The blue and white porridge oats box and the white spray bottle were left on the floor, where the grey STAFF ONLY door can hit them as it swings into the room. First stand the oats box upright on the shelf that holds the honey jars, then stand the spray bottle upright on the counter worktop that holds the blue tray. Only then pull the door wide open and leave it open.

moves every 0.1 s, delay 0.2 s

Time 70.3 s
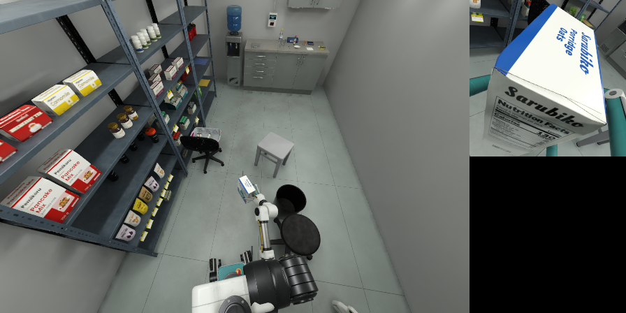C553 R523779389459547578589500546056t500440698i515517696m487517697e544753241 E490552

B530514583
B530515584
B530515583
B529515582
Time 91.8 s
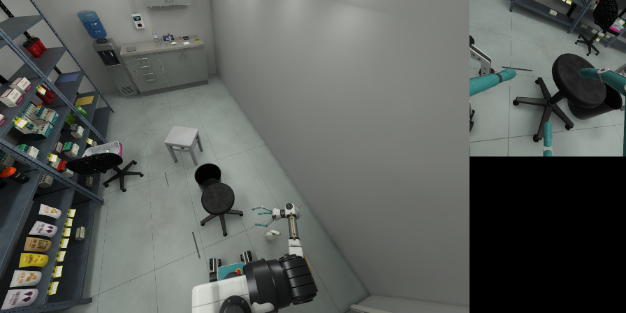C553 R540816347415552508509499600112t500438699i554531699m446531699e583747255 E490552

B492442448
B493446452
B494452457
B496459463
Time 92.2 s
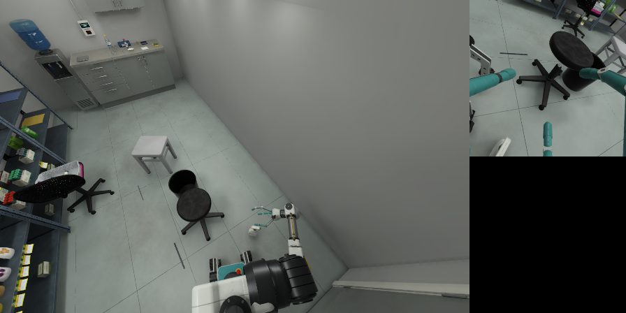C553 R538816347415552508509499600112t500438699i554531699m446531699e580747254 E490552

B496466470
B497474477
B498482484
B500491492
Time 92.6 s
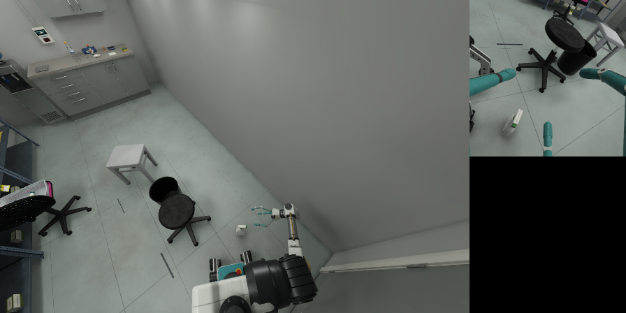C553 R537816347415552508509499600112t500438699i554531699m446531699e576747255 E490552

hold
hold
hold
hold
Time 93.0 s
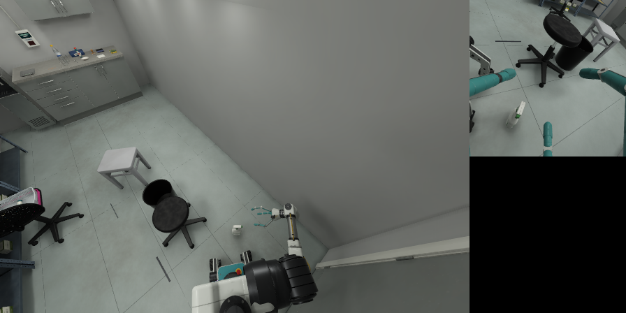C553 R537816347415552508509499600112t500438699i554531699m446531699e576747255 E490552

hold
hold
R500501499
R499504499e503504501
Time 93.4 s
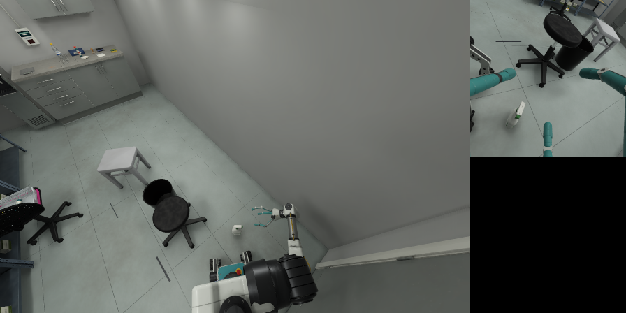C553 R539816347415553508509499600112t500438699i554531699m446531699e578747256 E490552

R499508499e504508501
R499513499e505513500
R499517499e505517500
R499521499e505521501
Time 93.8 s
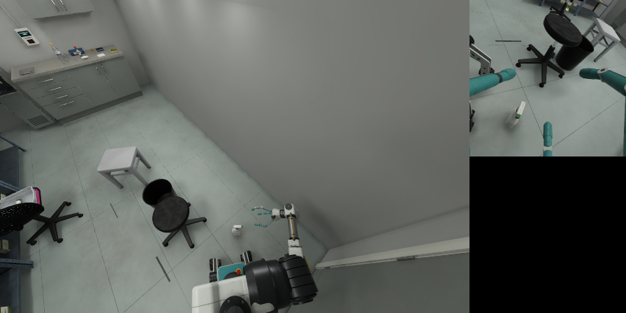C553 R539816347415553508509499600112t500438699i554531699m446531699e579748256 E490552

R499525499e504524501
R500529498e504526502
R500533498e503527503
R500533498e503527503
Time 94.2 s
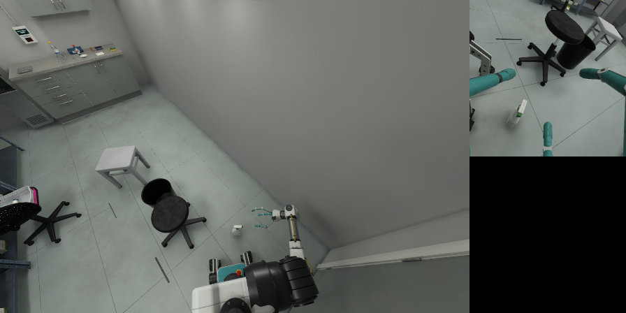C553 R539817344415553508509499600112t500438699i554531699m446531699e580748253 E490552

R499530499e503527503
R499528499e504527502
R499527499e504527501
R500527499e503527501
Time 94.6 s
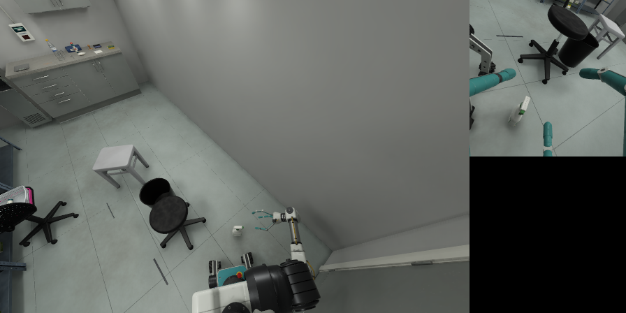C553 R540818340415552508509499600112t500438699i554531699m446531699e582748250 E490552

R500528498499500500500e503527502
R500527498e503527502
R499528498e503527502
R499527499e503527501
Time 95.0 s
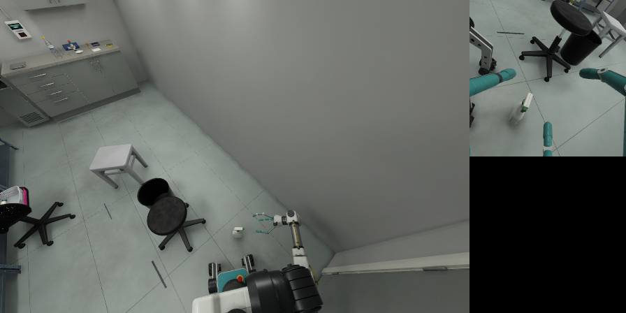C553 R541819334415553508509499600112t500438699i554531699m446531699e584747244 E490552

R500529499e502528501
R500528499e503528501
R500529498e503528501
R500528498e503527501
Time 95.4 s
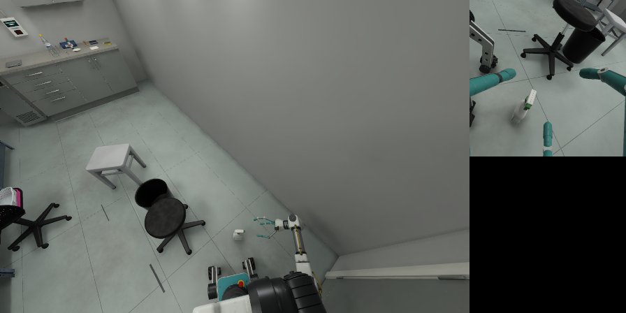C553 R543819326415553508509500600112t500438699i554531699m446531699e586747236 E490552

R500528498e503527501
R500529499e502527502
R500529499e502527502
R499528499e503527502
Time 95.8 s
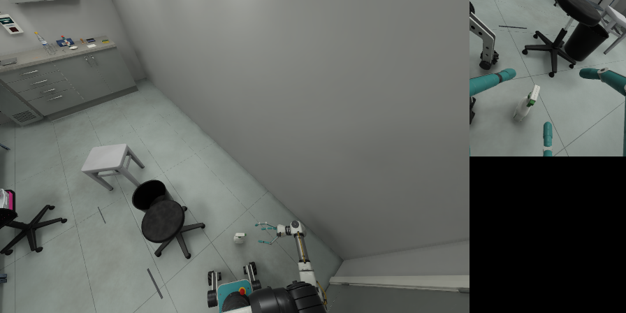C553 R545818316415553508509500600112t500438699i554531699m446531699e589746226 E490552

R499527499e503527501
R499528499e503527502
R500528499e503527502
R500529499e503527502
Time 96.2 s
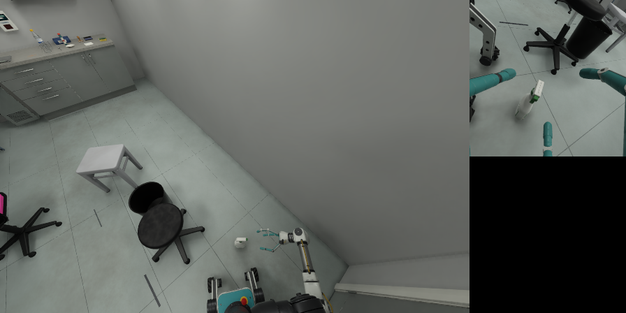C553 R547817304415553508509500600112t500438699i554531699m446531699e592744215 E490552

R500529499500500500500e503527503
R499529499e502527503
R499528499e503526503
R499527499e503525502
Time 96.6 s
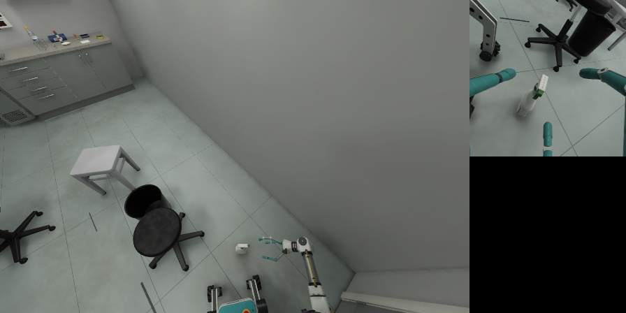C553 R549816291415553508509500600112t500438699i554531699m446531699e595741201 E490552

R500527499e503525503
R500527499e503525503
R500527499e503525503
R500528499e503525504
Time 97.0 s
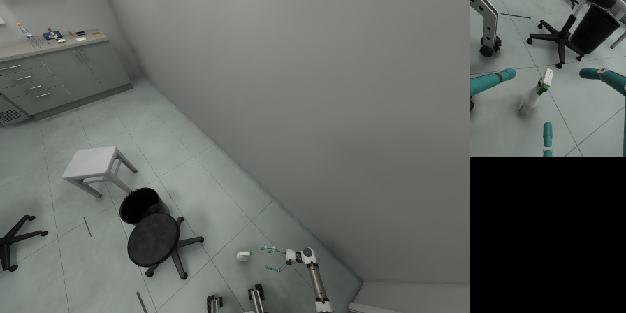C553 R552813276415553507509500600112t500438699i554531699m446531699e599737187 E490552

R500528500e503524504
R499526500e503524504
R499526501e503524504
R499527500e503524504
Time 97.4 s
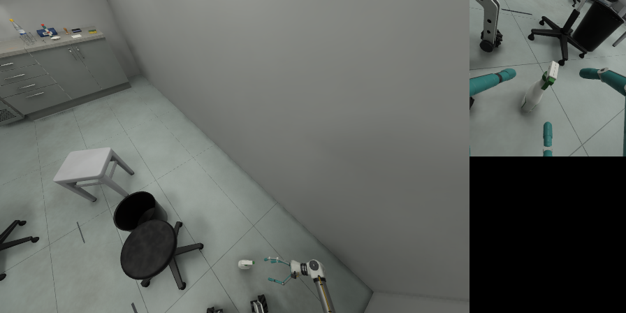C553 R555810262415553507509500600112t500438699i554531699m446531699e602732174 E490552

R499527501e504523505
R500525501e504522504
R500521501e505521503
R500517501501500500500e505518503
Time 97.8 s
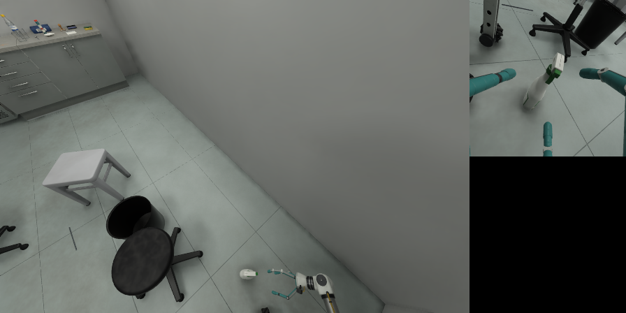C553 R558804245415553507509500600112t500438699i554531699m446531699e607725157 E490552

R499513501e505513503
R499509502e504508504
Re504504504
hold
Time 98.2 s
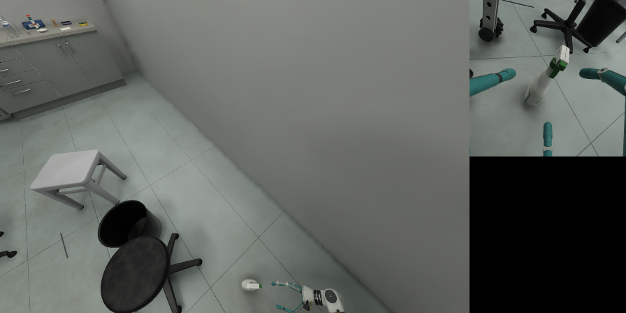C553 R560798232416553508509499600112t500438699i554531699m446531699e611717144 E490552

R499500500
hold
hold
R497506503501499501500t500502500i498499500m502499500
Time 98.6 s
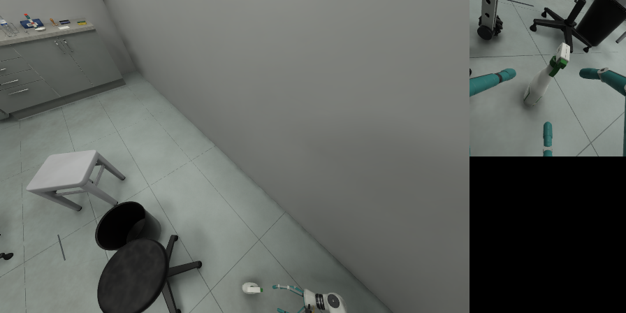C553 R560797231415553508509499600112t500438699i554531699m446531699e612716143 E490552

R493514507500498501500
R487524513500497501500
R483532518500496501500
R478539521500495502500
R475544521499495502500
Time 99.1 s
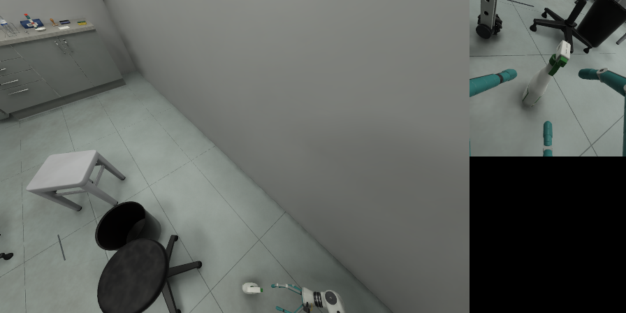C553 R558801233415552506507499600108t500440699i552530699m447530699e610720150 E490552

R471548516499496501500
R469549511500497500500
R466549506
R463547503
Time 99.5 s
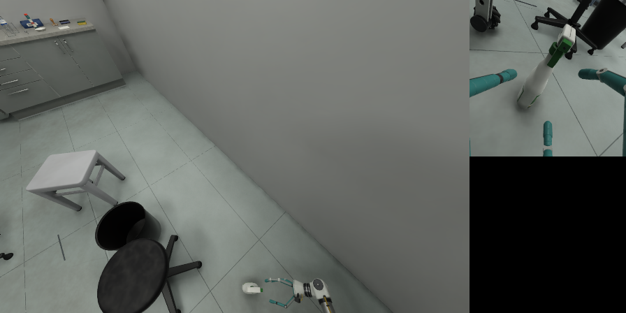C553 R550815239413549502502500600108t500440699i552530699m447530699e602726164 E490552

R458544501
R455539500
R457531499
R462524499
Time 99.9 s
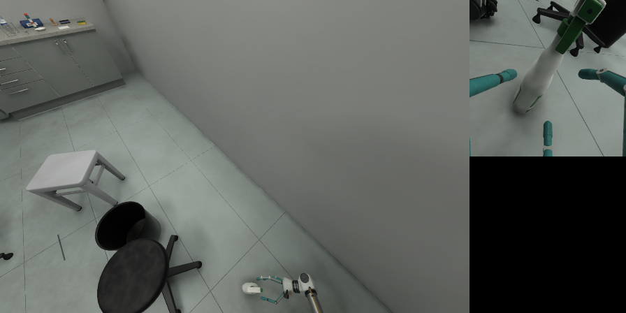C553 R540829240413549501501499600108t500440699i552530699m447530699e594730172 E490552

R470517500
R477512500
R485507500
hold
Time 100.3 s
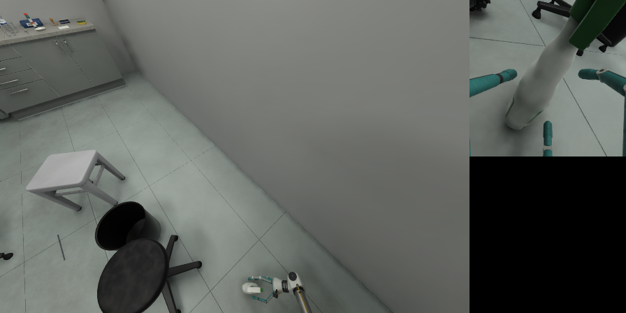C553 R527838240413549501501499600108t500440699i552530699m447530699e584733178 E490552

hold
Rt500504500i497498500m503498500
Rt500506500i495497500m505497500
Rt500506500i495497500
